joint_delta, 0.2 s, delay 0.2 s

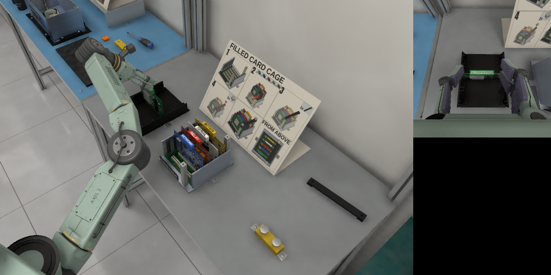R joints 7 108 -85 65 -117 94 76, 925 214 174, 61 -26 -75, -38 -92 0, 75. Torso joints 591. Base. Camera 174 -461 989, 57 32 -76, 48 -87 0

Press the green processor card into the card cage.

R507488494518493492515500 B500500500
